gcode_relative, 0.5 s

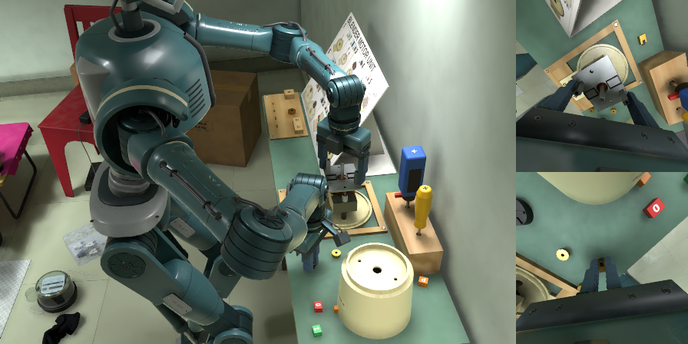R 334 -241 818, 0 0 -100, -62 -78 0, 13. L 433 -73 926, -1 1 -100, 72 -70 -1, 90. Base. Camera 217 -1039 1734, 2 78 -63, 99 -8 -7

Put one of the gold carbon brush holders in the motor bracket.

T1 G91 G1 X0.0 Y0.0 Z0.0 A0.0 B0.0 C0.0 S0.0
T2 G91 G1 X0.3 Y0.1 Z-7.3 A0.0 B0.0 C0.0 S79.8
